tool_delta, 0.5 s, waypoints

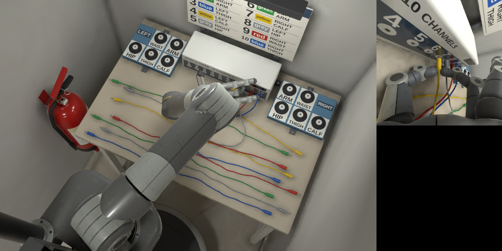R 134 1428 688, 79 46 40, 59 -76 -29, 4, tips 0 -16 157, 30 120 161, 0 12 158, -30 120 161. Base. Camera 1470, -3 93 36, 100 3 0

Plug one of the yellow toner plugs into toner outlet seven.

R506500502500500500496t500516491i500485510m500477486r500485510 B500500500
